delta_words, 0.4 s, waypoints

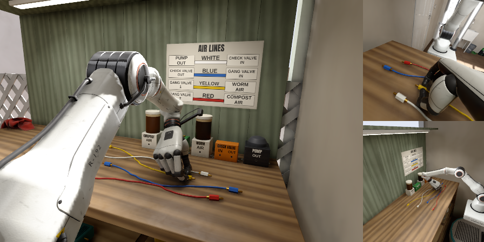R 30 327 621, 35 93 -11, -30 0 -95, 0, tips 24 50 155, 26 79 157, 9 65 88, -14 61 79, -32 60 72. Base. Camera 329, 1 19 98, 100 -4 0

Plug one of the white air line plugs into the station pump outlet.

R down 1 tipaway 0 open 9t500492500i499510500m500499504r500499502l501500502 B500500500
